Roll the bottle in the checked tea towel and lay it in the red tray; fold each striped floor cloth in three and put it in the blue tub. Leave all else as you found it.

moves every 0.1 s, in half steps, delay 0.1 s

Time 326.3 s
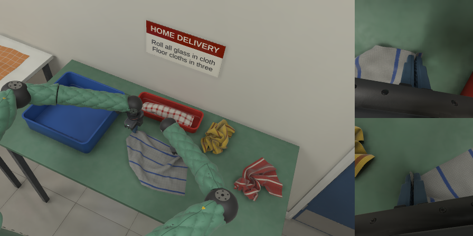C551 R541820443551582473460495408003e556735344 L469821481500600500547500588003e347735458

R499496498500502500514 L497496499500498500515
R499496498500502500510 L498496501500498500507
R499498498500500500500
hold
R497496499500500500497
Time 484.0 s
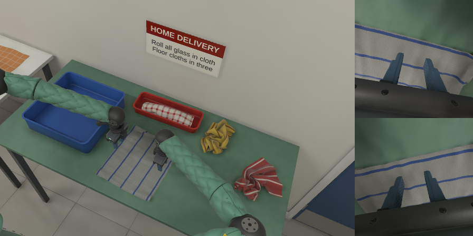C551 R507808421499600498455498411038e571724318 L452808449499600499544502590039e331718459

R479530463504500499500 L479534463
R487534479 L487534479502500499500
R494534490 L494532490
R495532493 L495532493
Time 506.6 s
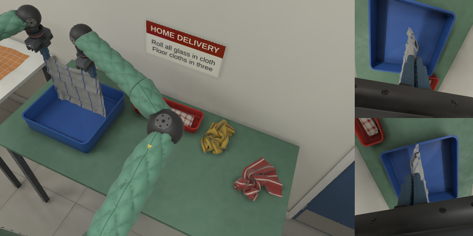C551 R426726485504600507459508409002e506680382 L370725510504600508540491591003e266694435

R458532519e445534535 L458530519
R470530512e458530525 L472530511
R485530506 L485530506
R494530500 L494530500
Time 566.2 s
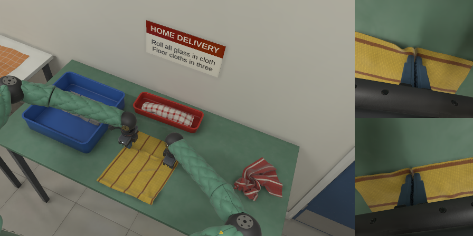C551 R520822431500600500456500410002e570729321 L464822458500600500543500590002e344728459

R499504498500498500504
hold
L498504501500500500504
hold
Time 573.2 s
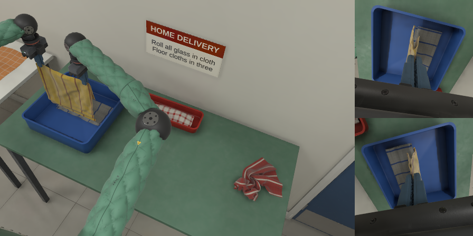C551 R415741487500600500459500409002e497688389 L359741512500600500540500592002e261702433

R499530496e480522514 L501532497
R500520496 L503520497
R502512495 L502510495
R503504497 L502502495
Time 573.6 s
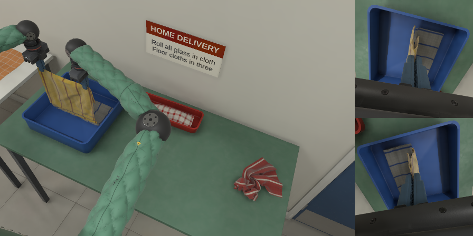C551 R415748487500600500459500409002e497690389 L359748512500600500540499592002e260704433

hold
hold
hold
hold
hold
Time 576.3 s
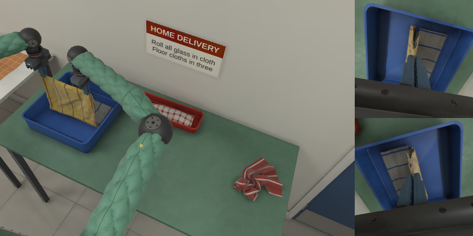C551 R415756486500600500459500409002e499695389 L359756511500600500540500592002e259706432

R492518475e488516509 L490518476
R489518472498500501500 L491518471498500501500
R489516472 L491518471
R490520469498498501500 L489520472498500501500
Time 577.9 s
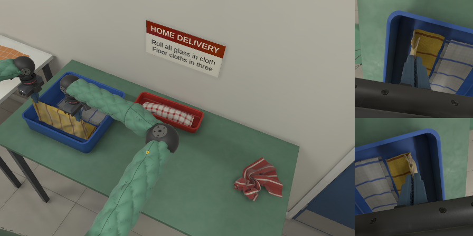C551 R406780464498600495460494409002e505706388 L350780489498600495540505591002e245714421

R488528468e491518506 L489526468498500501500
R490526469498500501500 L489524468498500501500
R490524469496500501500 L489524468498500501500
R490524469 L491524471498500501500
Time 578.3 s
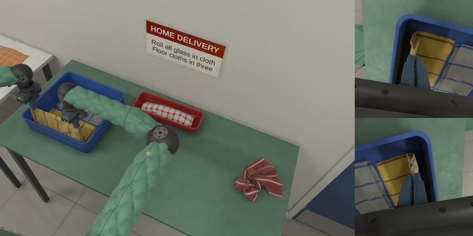C551 R403786458498600494460493409002e506708388 L347786483498600494540507591002e242716418

R492518475 L491518478498500501500
R495512481 L493510481
R497506486 L497504486
L499500492
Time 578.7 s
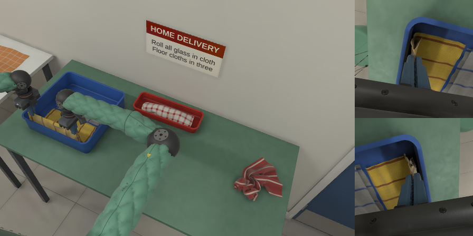C551 R401791453497600492460492409002e506712388 L345791478497600493540508591002e239718416

hold
hold
hold
hold
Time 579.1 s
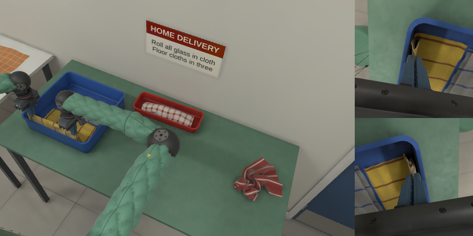C551 R401791453497600492460492409002e506712388 L344792478497600492540508591002e239718416

hold
R502496499 L502494499
R503494501 L503492501
R504492505 L505490507
R506490510 L506490510
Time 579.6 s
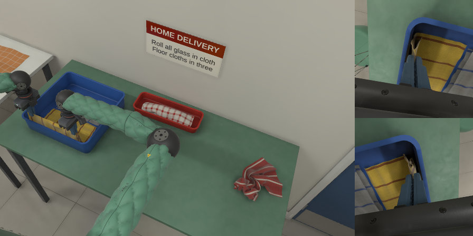C551 R401791453497600492460492409002e506712388 L345791478497600492540508591002e239718416

R508494514498500501500 L508492514499500503500
R508498516 L510496515
R508506516498500501500 L511504517498500501500
R509510518496500501500 L509510518496500501500
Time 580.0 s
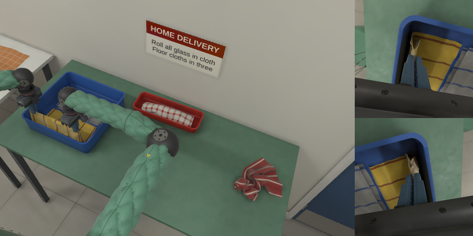C551 R403791457497600491460491409002e506712388 L347791482496600492540509591002e242717419

R509514518496500501500e480520510 L508514516494500502500
R509514518497500503500 L511514517494500502500
R509514518495500504500 L511514517496500501500
R511516517494500502500 L510514520497500503500
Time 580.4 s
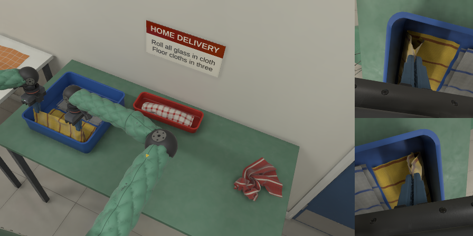C551 R405794462495599488460487409002e505715389 L348794486495599487540514591002e246718423

R511518517494500502500 L510516520495500504500
R509518518494500502500 L510518520493500505500e541500533
R510518520494500500500 L510520520493500505500e544500536
R510520520492500501500 L512520519495500504500
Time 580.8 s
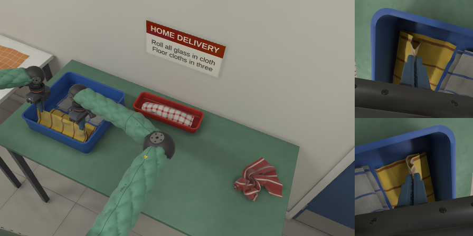C551 R407799466493598483460482410002e503720390 L351799491492598483540518590002e252718428

R512524519492500501500 L511522517495500504500
R509524518494500500500 L509522518494500507500
R509522518494500500500 L509522518494502507500
R511522517492500501500e460528514 L509522518496502506500
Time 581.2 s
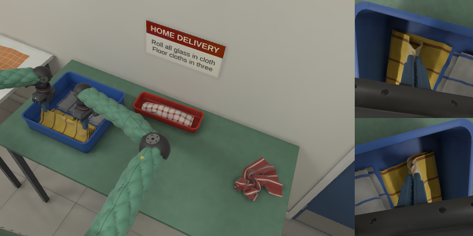C551 R409804471493597477460476411002e499725392 L353805496488597479539524589002e259719433

R512524519492498501500 L510522520494500507500
R510522520492498501500 L510522520492500507500
R510524520489500500500 L512524519492502507500
R512524519489500500500 L512522519494502507500
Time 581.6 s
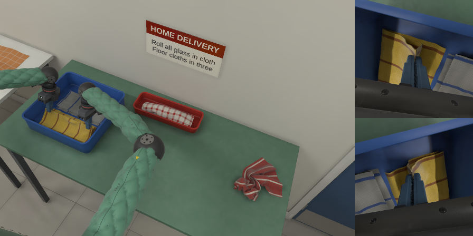C551 R411810476492595470461470413002e493729394 L355810501483595474538531587002e267720439

R509522518490498502500 L511520517494502507500
R510518515492498501500 L508518516492500507500
R508516514492498501500 L508514516494500507500
R510512513494500500500 L508510514495502504500
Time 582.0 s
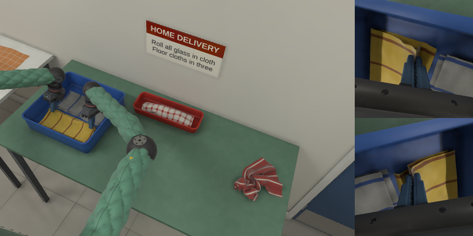C551 R413815480492593463463463415002e486735395 L357816505479592469537537585002e275723443

R506508510494500500500 L506508510495502504500
R505506507496498500500 L506506509495500504500
R504504505 L504502505
R503500501498500501500 L503498501499500503500
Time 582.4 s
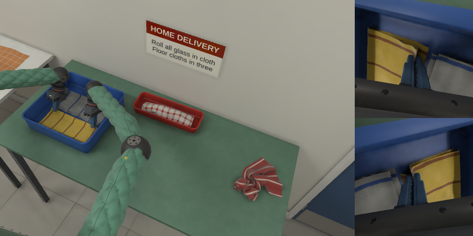C551 R414818483492591459463459417002e481738397 L358818508476591466537541583002e281724446

R501496497
hold
hold
R502496499500500500515 L502496499500500500514
R503496503500500500511 L503494503500500500512
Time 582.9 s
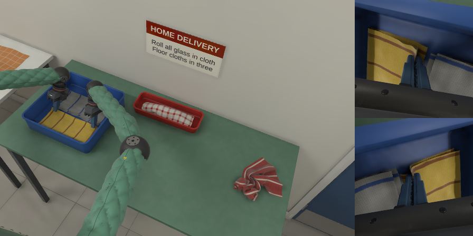C551 R414818483491590458463458417002e479738397 L358818508475590465536542583002e282724447

R504494505 L505494507
R505492507500500500510 L506492509500500500504e531502514
R507492508 L506492509
R508492510500500500513e449506512 L506492510500500500509
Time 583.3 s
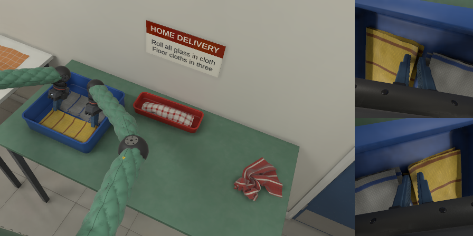C551 R415818485491590458463458417013e478738397 L359818510475590465536542583018e284724447

R508494510 L506492510
R506494509502500499504 L506492510500500500503
R505496507 L506494509
R504494505 L505494507502500499503
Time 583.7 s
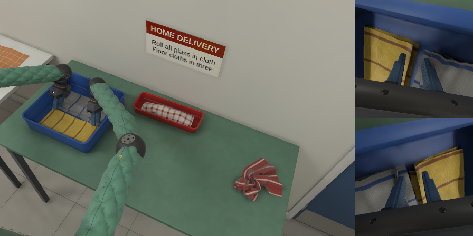C551 R417817488491590458463458417030e475737398 L360817513475590465536542583030e286724449

R505488507504500499500 L505488507504500499500
R505482507508500499506 L505480507507500495504
R505468507512502497500 L505466507512500491500
R507458506518502497500 L505454507515498490500
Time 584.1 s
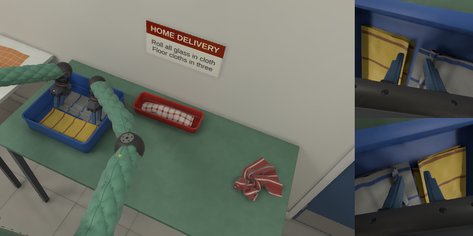C551 R417815490492591460463460416036e475736398 L361815515477592467537540584037e286723449

R505446502522500496500 L502444506519498488500
R506438498526500494503e525456499 L498438501521498487500
R502430493526502494500e528448495 L496432495522500485500e463478482
R502424488526502494500 L495424493522500485503
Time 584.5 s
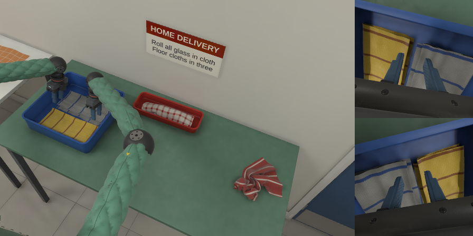C551 R418805492495597475461475411039e485727397 L361805517485597479539525589037e277719445

R501432487520500496500 L494432490516498487500
R501448487514500499500 L494448490512498491500
R502474493508500499500 L495472493507500495500
R500492496
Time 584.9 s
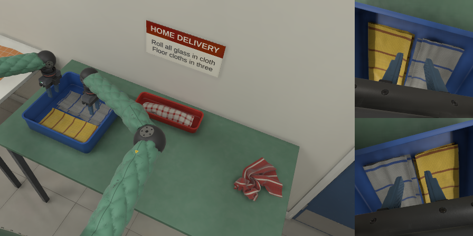C551 R418791489498600491460491409039e495715393 L360791515495600492540509591040e267715438

hold
R501496497
hold
hold
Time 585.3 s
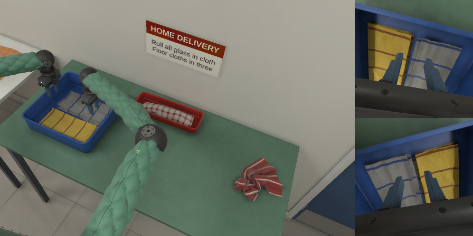C551 R418791490499600491460492409039e495715393 L360791515495600493540508591040e266715438

hold
hold
R501498497
hold
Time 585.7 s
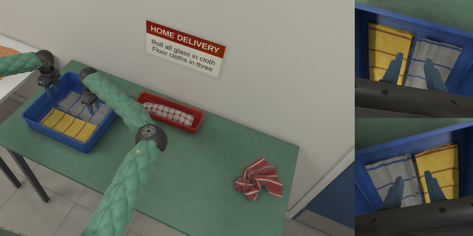C551 R418791489499600492460492409039e495714393 L360790515495600493540508591040e266715438

L501496497
R504494494500502500500
R511490489
R526486483502504499503e510496494
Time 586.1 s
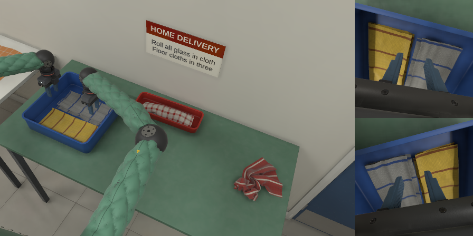C551 R418791489499600491460492409039e496714393 L360791515495600493540508591040e266715438

R541480473504508499500
R555472465506510498500
R566470459506510500500
R575468455506512500500e562482467
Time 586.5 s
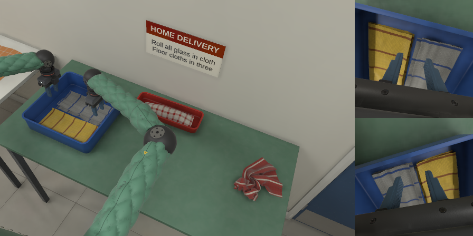C551 R426787484499600494455494411042e505710389 L360791515495600493540508591040e266714438

R577470455506512498500e561482463
R577474457506512498504e560490461
R579478456504516499500e559494459
R586480456502520499503e560492455
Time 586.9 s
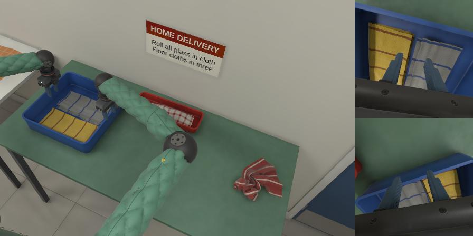C551 R442782475500600499447499415046e522704378 L360791515495600493540508591040e266715438

R589482454500522500500e557494454
R589482454500522500500e554496453
R591480451500524500500e554498451
R594482450500524500505e553500449
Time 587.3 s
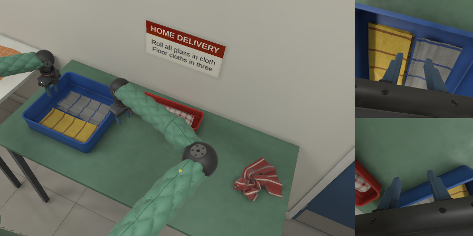C551 R461778466500600501435501424049e537700365 L360791515495600493540508591040e266715438

R599484450500524500500e553502445
R601484450498526501500e552502441
R601484450498526501500e546502443
R601484452500524500505e544502442
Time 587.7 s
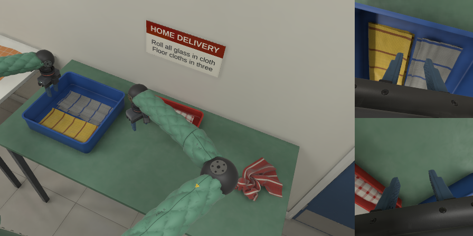C551 R482775456500600500422500438054e551698350 L360791515495600493540508591040e266715438

R603486451500524500500e544504437
R605486450500524500503e540506439
R605486450499524498500e538506438
R605488450499526498500e534506439
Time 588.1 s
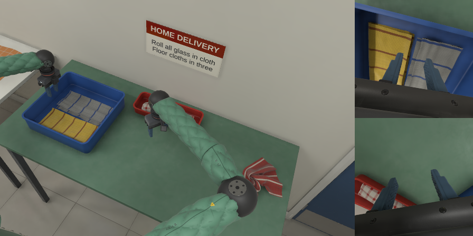C551 R503772446500600500412500453062e562697334 L360790515495600493540508591040e266715438

R603490451500526500500e530508441
R600492454500524500505e527512444
R602492453500524500500e524508446
R600492454500524500503e521508449
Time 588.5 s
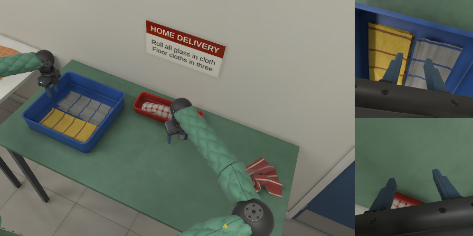C551 R525771436500600500405501470067e570698317 L360791515495600493540508591040e266715438

R600494454500524500500e520514451
R596496456500526500500e515510457
R598498455500530500500
R597498457500530500503
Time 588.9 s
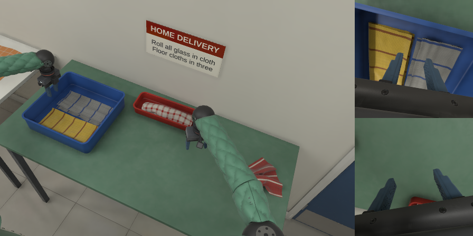C551 R546770426500600500401500488070e575699303 L360790515495600493540508591040e266715438

R594498461499530498500e509512468
R597498462499532498500e507508474
R595498463500530500500e506508476
R595500463500530500503e505512481
